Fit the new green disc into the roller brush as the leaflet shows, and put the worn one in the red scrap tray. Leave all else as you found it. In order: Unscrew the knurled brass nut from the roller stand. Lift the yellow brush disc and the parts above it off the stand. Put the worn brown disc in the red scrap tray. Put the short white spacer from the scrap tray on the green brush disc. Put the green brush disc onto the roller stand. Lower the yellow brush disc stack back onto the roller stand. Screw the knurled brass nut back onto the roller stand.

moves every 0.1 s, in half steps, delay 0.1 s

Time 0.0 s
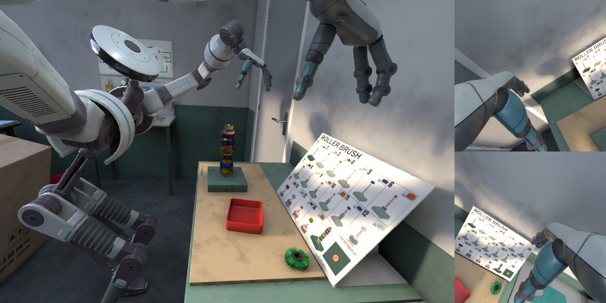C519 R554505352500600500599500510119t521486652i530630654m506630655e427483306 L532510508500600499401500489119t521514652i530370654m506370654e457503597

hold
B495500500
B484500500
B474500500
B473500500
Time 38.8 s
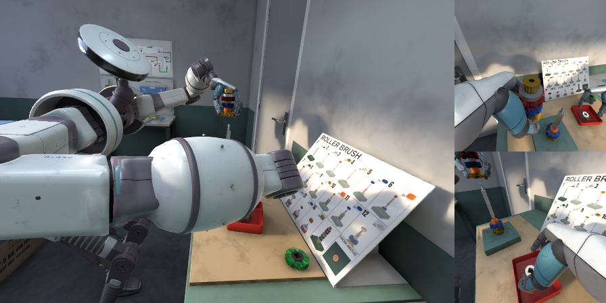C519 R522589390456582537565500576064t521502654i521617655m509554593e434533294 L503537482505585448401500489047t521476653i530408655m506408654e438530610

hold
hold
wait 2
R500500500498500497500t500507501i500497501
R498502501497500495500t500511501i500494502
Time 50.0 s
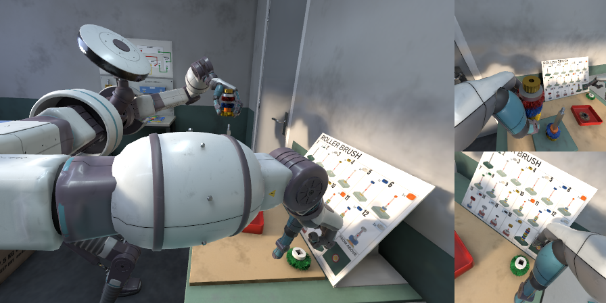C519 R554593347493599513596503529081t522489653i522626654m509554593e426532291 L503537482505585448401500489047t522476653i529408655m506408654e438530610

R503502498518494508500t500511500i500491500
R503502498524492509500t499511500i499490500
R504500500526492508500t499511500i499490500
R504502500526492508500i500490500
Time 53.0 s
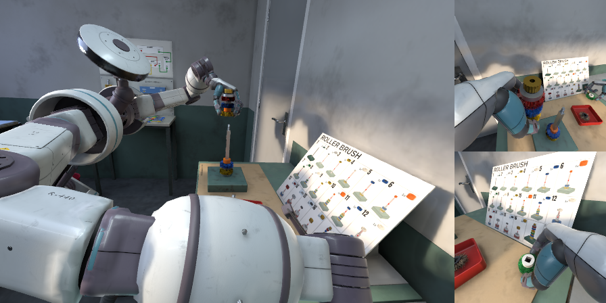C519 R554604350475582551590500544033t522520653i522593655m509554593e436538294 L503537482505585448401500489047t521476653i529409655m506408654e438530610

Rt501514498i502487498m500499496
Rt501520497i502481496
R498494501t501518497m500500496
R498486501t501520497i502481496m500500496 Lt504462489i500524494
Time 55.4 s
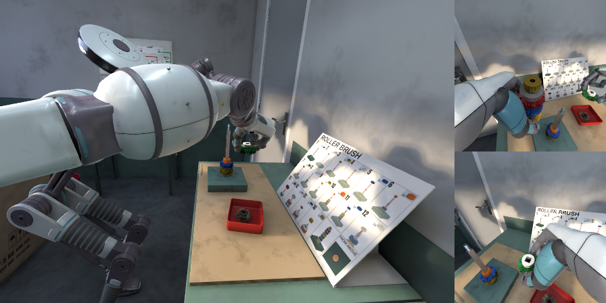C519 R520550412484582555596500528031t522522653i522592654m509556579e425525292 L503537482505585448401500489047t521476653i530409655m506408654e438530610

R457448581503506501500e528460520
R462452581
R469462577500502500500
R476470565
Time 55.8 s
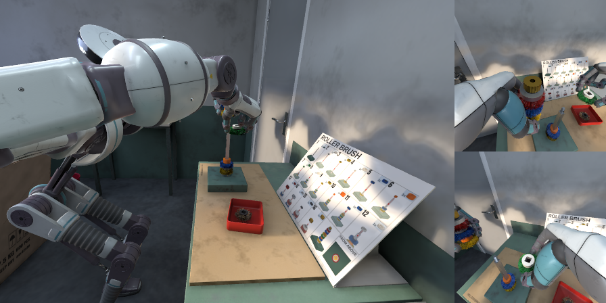C519 R512540429485582556597500525031t522522653i522592654m509556579e431515296 L503537482505585448401500489047t521476653i530409655m506408654e438530610

R483480550
R491488531
R496494516
R499496505
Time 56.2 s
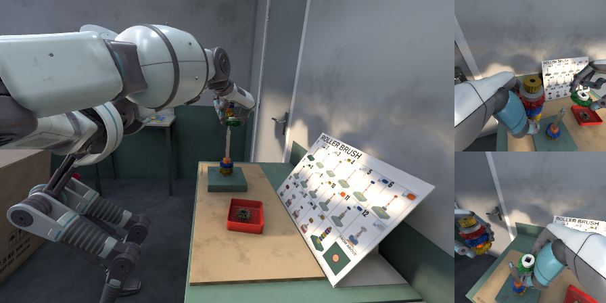C519 R509537437485582555597500525031t522522653i522592654m509556579e434509299 L503537482505585448401500489047t521476653i530409655m506408654e438530610

hold
hold
hold
R497502511500502500500
R494502522
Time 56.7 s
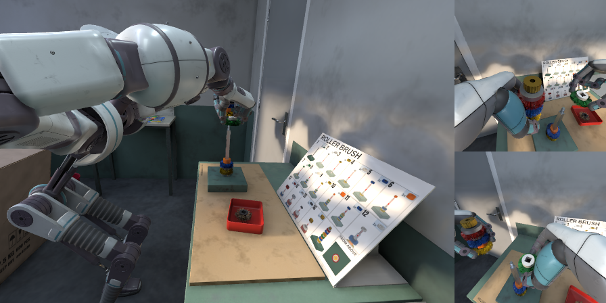C519 R509537438486582556597500525031t522522653i522592654m509556579e435508300 L503537482505585448401500489047t521476653i530409655m506408654e438530610

R489502541
R487504557e532466530
R487504557e533466532
R489506548500502500500e527472526
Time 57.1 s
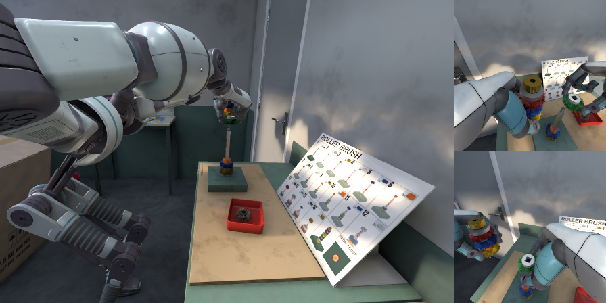C519 R507538448486582556597500525031t522522653i522592654m509556579e441502305 L503537482505585448401500489047t521476653i530409655m506408654e438530610

R493512527
R495520512
R498528501
R500532500
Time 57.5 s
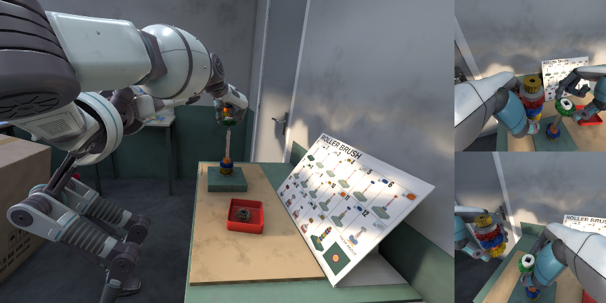C519 R506542452486582556597500524031t522522653i522592654m509556579e443500308 L503537482505585448401500489047t521476653i530409655m506408654e438530610

R500534500
R500532500
R499532498
R499534498
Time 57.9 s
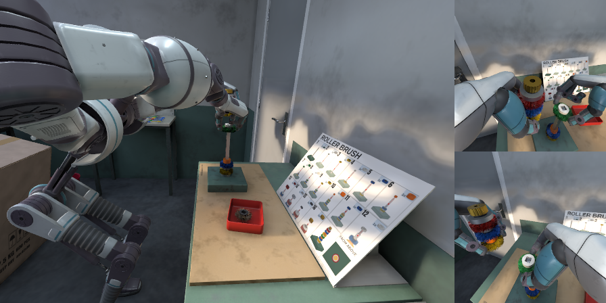C519 R506548452486582556597500524031t522522653i522592654m509556579e444501307 L503537482505585448401500489047t521476653i530409655m506408654e438530610

R499534498
R499536498
R499544498
R499556498e512524497
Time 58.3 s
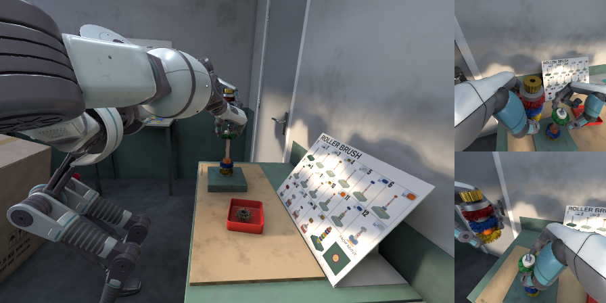C519 R506556452486582556597500524031t522522653i522592654m509556579e445504307 L503537482505585448401500489047t521476653i530409655m506408654e438530610

R499566498e516532495
R499572498
R499568498t502519497
R499558498
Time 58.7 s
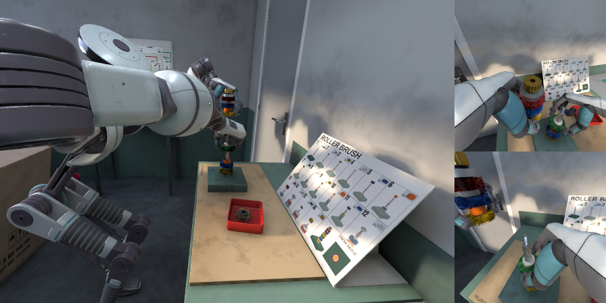C519 R506570452486582556597500524031t522523653i522592654m509556579e449510307 L503537482505585448401500489047t521476653i530409655m506408654e438530610

R499542498
R499526498
R499514498
hold
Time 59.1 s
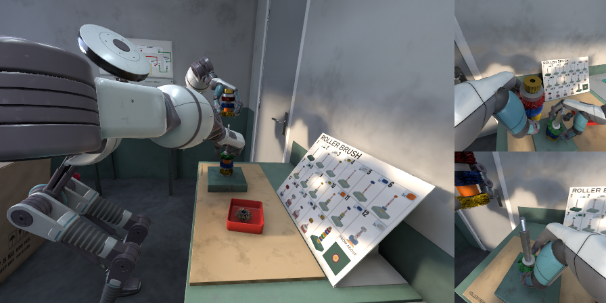C519 R506577452486582556597500524031t523523653i522592654m509556579e450512307 L503537482505585448401500489047t521476653i530409655m506408654e438530610

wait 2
Rt500510499i501490499
Rt500499500i500499500
Ri500501500
Rt500499500
Ri500500499
R500500500t500499500i500501500
Rt500495500i500504500m500500501
Rt499493500i500507501m500499506
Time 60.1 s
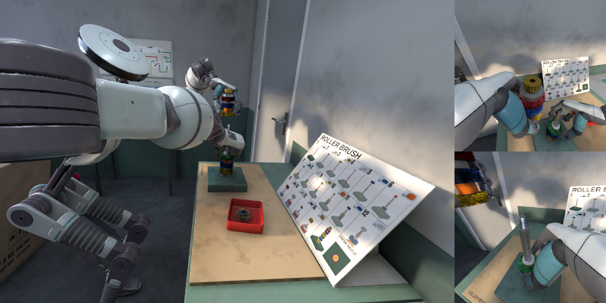C519 R506577451486582556597500524036t523520653i521596654m509556579e450512307 L503537482505585448401500489047t521476653i530409655m506408654e438530610

Rt499495500i500505500m500498509
Rt499498500i500502500m500498509
Rm500500507
Rm500501505
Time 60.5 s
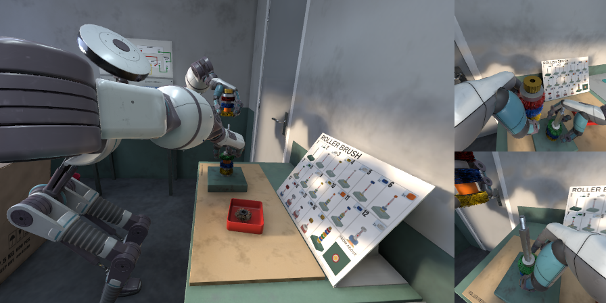C519 R506577451486582556597500524042t521515653i522600655m509554589e450512307 L503537482505585448401500489047t521476653i530409655m506408654e438530610

R501500495m500501504 L501498497
R504498484 L499500491
R509496464 L500500481
R514494441 L501500467497500499500
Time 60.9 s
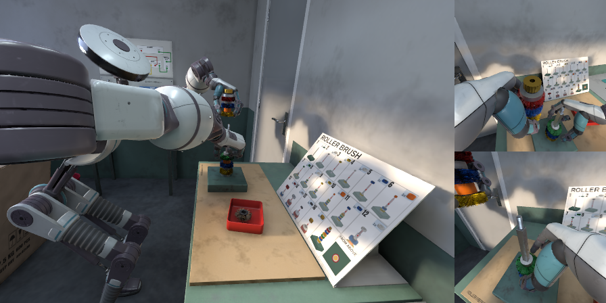C519 R507577449486582556597500524042t521515653i522600655m509554593e449513306 L503537481505585448401500489047t521476653i530409655m506408654e438530610

R517492427 L504500451
R520492423499498498500e437538456 L505502437e552486462
R522488436496496498500e454532469 L506502431499500498500e557484455
R523482456494492497500e478516487 L507502429497500499500e558486452
